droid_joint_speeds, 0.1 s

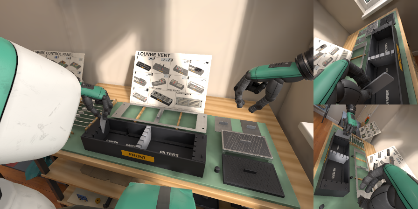R joints 112 92 -69 95 129 -88 -43, 427 -400 264, 11 16 -98, 53 82 19, 14, tips 15 33 124, 24 61 125, 6 61 125, -10 41 66, -21 39 60. L joints 107 53 -81 112 107 -58 -13, 482 51 151, 4 -11 -99, -32 94 -11, 0, tips 15 -40 124, 24 -54 125, 6 -54 125, -11 -43 56, -22 -42 51. Torso joints 178. Base. Camera 24 -216 499, 84 12 -52, 14 -99 -1

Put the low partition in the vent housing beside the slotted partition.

[0.00, -0.01, 0.00, 0.00, 0.00, 0.00, 0.00, 0.85, 0.000, 0.000, 0.000, 0.000, 0.000, 0.000, 0.000, 0.000, 0.000, 0.000, 0.000, 0.000, 0.000, 0.000, 0.000, -0.15, -0.56, 0.09, -0.45, 0.20, -0.16, -0.57, 1.00, 0.000, 0.000, 0.000, 0.000, 0.000, 0.000, 0.000, 0.000, 0.000, 0.000, 0.000, 0.000, 0.000, 0.000, 0.000, 0.000, 0.000, 0.000, 0.00]
